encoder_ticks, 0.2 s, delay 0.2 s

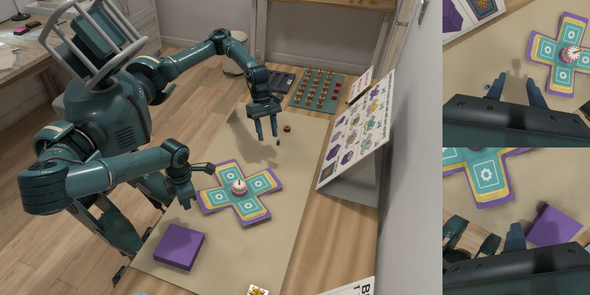R joints 129 40 -124 124 -69 66 27, 367 -142 79, 4 5 -100, 71 -71 -1, 0. L joints 110 59 -105 107 -80 64 2, 500 217 106, 31 -30 -90, -70 -71 0, 44. Torso joints 261. Base. Camera 724 -663 837, -31 69 -66, 92 39 -3
3517,2498,639,3456,1259,2802,2353,0,3305,2720,852,3267,1136,2776,2075,44,261,0,0,2048

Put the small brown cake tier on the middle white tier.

3517,2498,638,3456,1259,2802,2354,0,3285,2815,838,3169,1185,2785,1863,44,262,0,0,2048
